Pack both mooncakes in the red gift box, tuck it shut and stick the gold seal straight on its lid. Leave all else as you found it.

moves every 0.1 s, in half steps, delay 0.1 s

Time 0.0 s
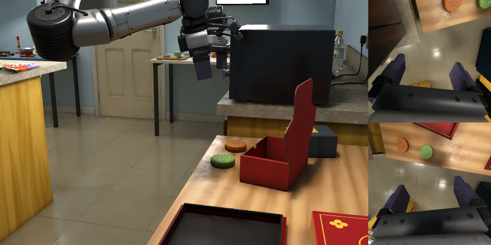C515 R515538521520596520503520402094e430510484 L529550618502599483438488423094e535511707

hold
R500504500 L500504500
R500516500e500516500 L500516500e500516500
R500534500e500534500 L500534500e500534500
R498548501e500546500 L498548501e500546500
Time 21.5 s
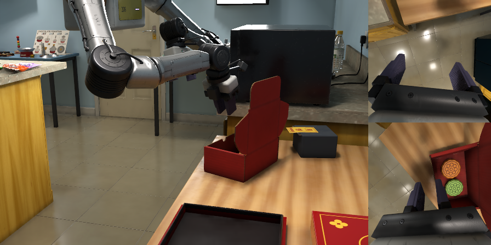C515 R535571555527593524574496433026e456534496 L502559611519593470438488423094e530537695

R483394501498502495500
R482394504497502493500
R482394504496504491500
R482402504498504490500
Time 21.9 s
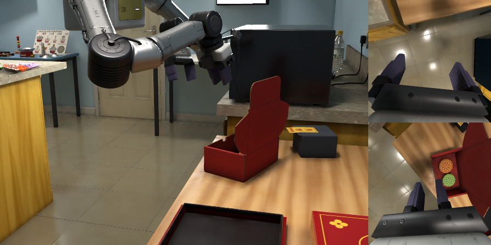C515 R531549556532592521573491432026e459526491 L502559611519593470438488423094e530537695

R489440501
R496480500499500498500
hold
hold
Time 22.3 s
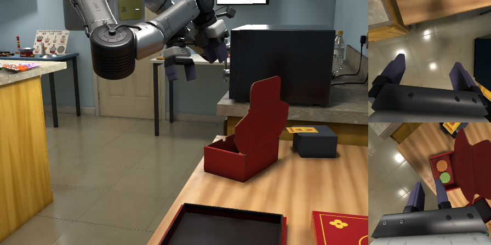C515 R528535556537591519571486431026e461522489 L502559611519593470438488423094e530537695

hold
hold
B500500505
B500500519
B500500537
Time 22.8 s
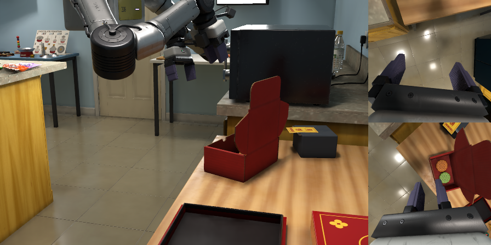C515 R529535556537591520571486431026e462522490 L502559612519593470438488422094e530537695

B500500551
B500500555
B500500548
B500500532
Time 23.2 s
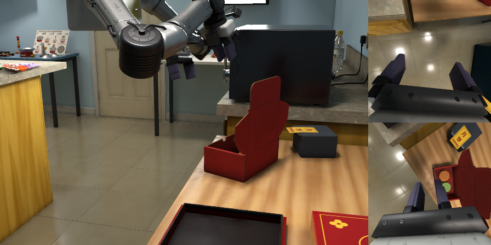C515 R537535569534591524580486441026e479522494 L503559620523593473449488415094e520537707

B500499513
B499494501
B497485498
B495475499
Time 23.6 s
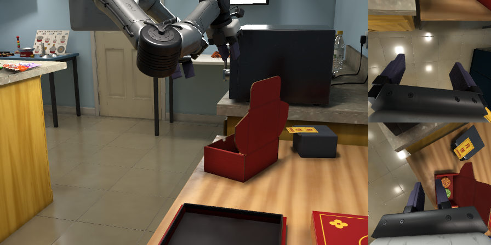C515 R540535575532591526583486446026e486522496 L503559624525593474454488412094e514537711

B493466500
B492458500
B490450501
B489444501
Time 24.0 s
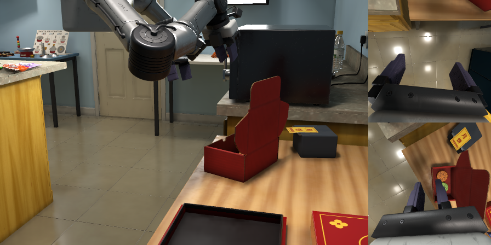C515 R536535562532591526583486446026e482522483 L499559611525593474454488412094e511537698

B488439500
B487435500
B486432500
B486430500
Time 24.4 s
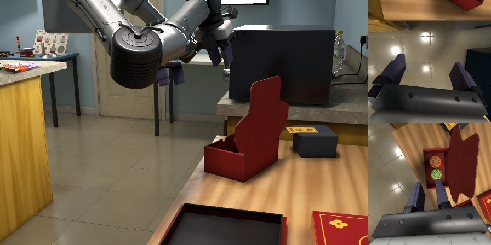C515 R529535537532591526583486446026e476522458 L492559586525593474454488412094e504537673

B487430500
B487432500
B487435500
R499500503 B488438500
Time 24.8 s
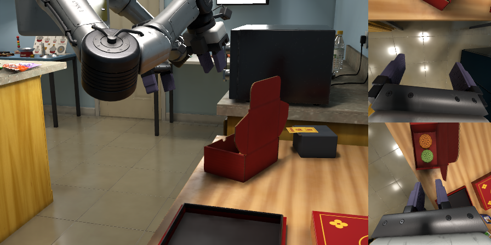C515 R521535507532591526583486446026e468522429 L484559556525593474454488412094e496537644

B489443500
B490450500
B491457500
B493465500
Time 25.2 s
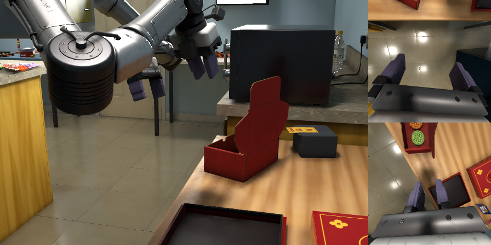C515 R514535483532591526583486446026e461522405 L477559532525593474454488412094e489537620

B495474500
B497484500
B498493500
hold
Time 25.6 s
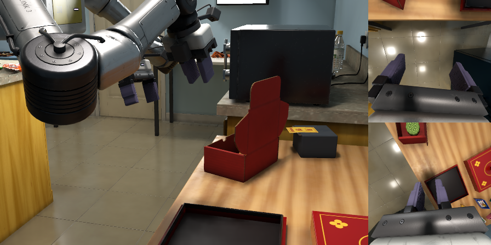C515 R511535472532591526583486446026e458522394 L474559521525593474454488412094e486537609

hold
hold
hold
hold
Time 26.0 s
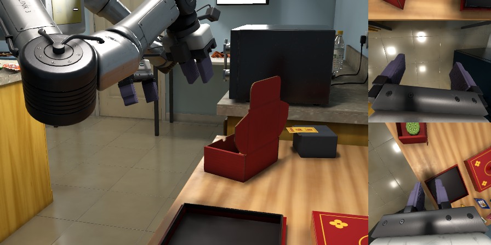C515 R511535472532591526583486446026e458522394 L474559521525593474454488412094e486537608

hold
hold
R518512505511506491508 L541478508500484504493
R534522511522512481515 L582458515502468510486
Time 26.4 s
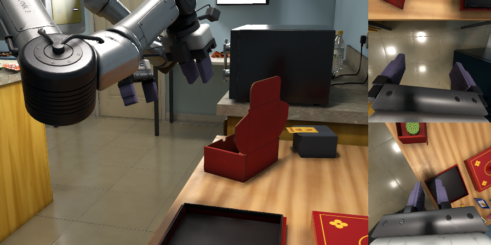C515 R511535472533591527583486445026e458522394 L474559521524594474454488412094e486537608

R543528513529514476500 L606446520503462512500
R544528511529514476516 L604448516503462512479
R543532507530510475500 L603450514504462509500e543440502
R545536508530506475507 L604452512506462508479e546432499
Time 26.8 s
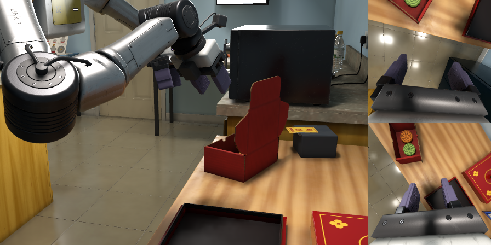C515 R520541474550577539574485435047e450528394 L496548524522596483481487403082e492529610

R546538510530502475500 L606454511508462507500e548424495
R544542511533500476505 L604458507508462507489e546422490
R545546512533496476500 L604462507509462505500e539432480
R544548515534494478500 L603466504508462503492e536430477
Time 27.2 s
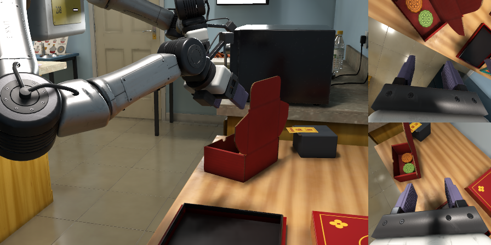C515 R530550476562556554571488431059e442536396 L518539526520598494510492401057e502514609

R543552518535492480500 L599474501510462502500e532442468
R540552519533490481500 L593478501511464499491e527450463
R531540515524492485500 L566488501510474498500e519466469
R522526505516496491500 L542494501506482495500
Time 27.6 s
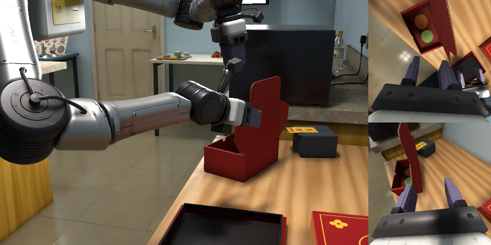C515 R538560480565533569574494433059e443538399 L538533527519598506536499407040e508501603

R515522504511498495500e518494505 L527500501505488496500
R512520503509498496500e497524523 L525500502505488496500
R512520512511496495500e483550541 L523500503505488498500
R514520511513496494500e477562555 L525500502504488498497
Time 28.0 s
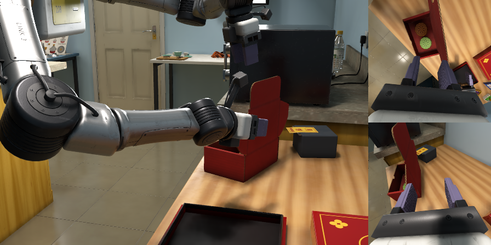C515 R542565481565524572575496434059e447538400 L544533527520597512545502411040e510498599

R519528513516494493500 L538502502506480493500
R525538515522492490500 L551508505510470489500
R517530514518494492500 L552514507511466486500
R507512506 L546518510510466484500
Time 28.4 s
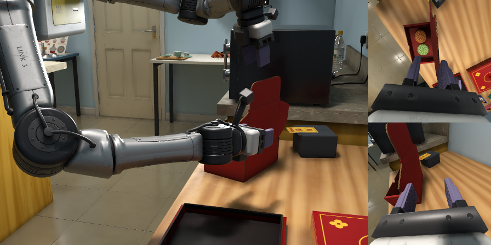C515 R546571484562510578578501438059e442553417 L553534528522595521560504420037e511497594

L538524511510466482500
L530528513510468482500
L516518510508478488500
L506506504
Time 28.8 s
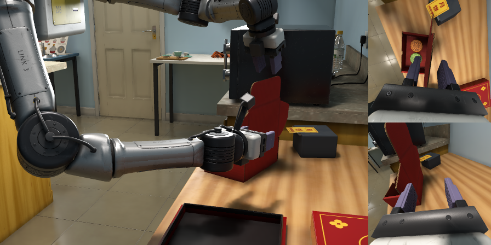C515 R546572484562509578578500438059e442555421 L561539530527590534577501436037e512498588

hold
hold
R499500512 L508532512499500498486
R497500521 L516560521499500498482
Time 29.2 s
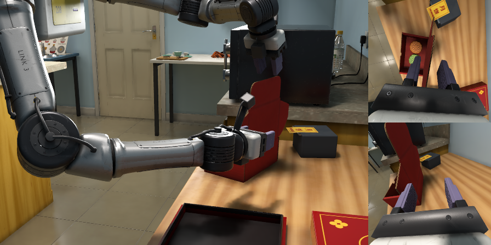C515 R546572484562509578578500438059e442555421 L561540530527590534578500438037e512499587

R495500528 L514558520
R496500526 L507532510
R500498515 L504512505500500500500
L502504504
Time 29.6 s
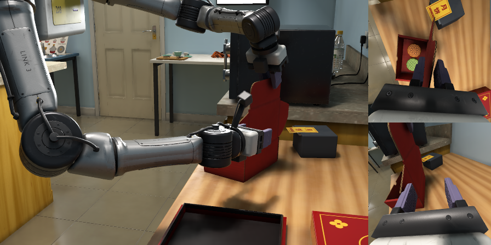C515 R546572490562509578578500438059e442556423 L564550534528590534578500438019e510503589

hold
L499500498500500500481
hold
hold
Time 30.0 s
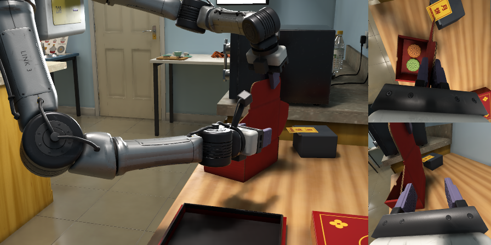C515 R546572490562509578578500438059e442556423 L564550534528590535578500438006e510503589

hold
R498500501
R486500513
R472502526
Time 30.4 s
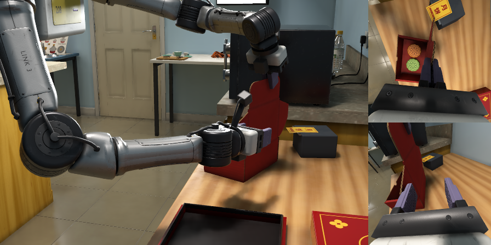C515 R545572490562509578578500438059e442556423 L564550534528590535578500438002e510503589

R464502532
R467500533
R474500540
R485500549
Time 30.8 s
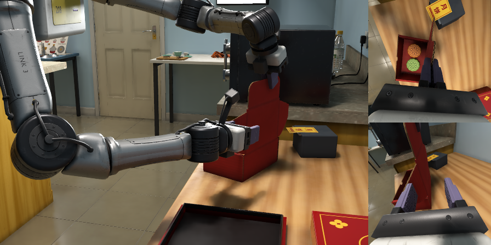C515 R539572497562509578578500437059e439557422 L563550534528590534577500437002e510503589

R498500554
R511500552
R522500549
R532500545499498498479
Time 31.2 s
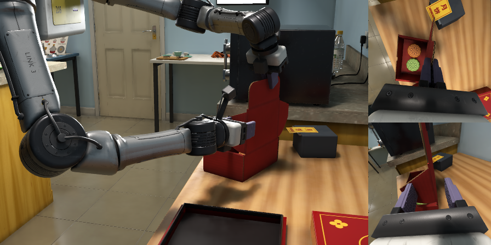C515 R540572507562509578578500438059e442557426 L564550534528590535578500437002e510503589

R538500540
R540500530500500500464 L500500500
R530498517
R515498504
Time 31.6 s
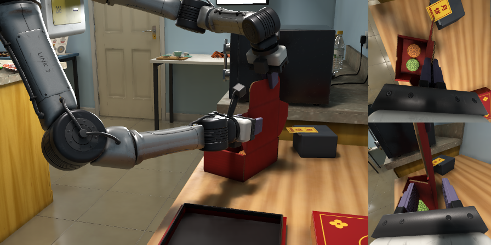C515 R547572515561508579579500438045e449558434 L564550534528590535578500438002e510503589

R506500499
hold
hold
R499500498500500500484
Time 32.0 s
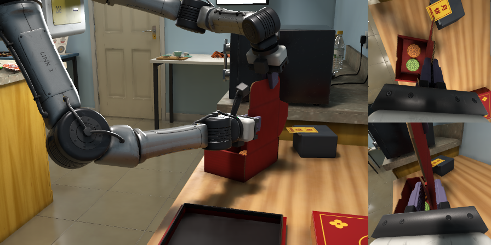C515 R548572515562508578579500438023e451557436 L564550534528590534579499438002e510503589

hold
hold
hold
hold
R500500500
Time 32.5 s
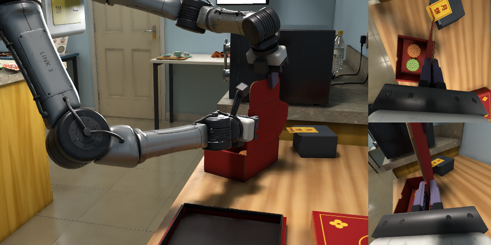C515 R548572515561508578579500438007e451557436 L564550534528590534579500438002e510503589

hold
R500500500500502500497
hold
hold
hold
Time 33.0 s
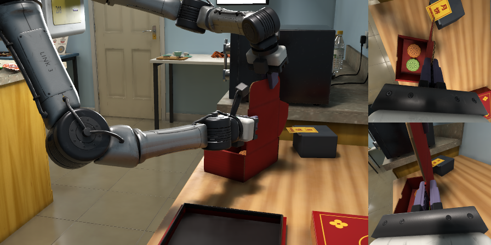C515 R548572515561508579579500438007e451557436 L564550534528590534578500438002e510503589

hold
hold
R504500498 L501500502
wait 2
R502500499 L501500502
hold
L501500502501500502526
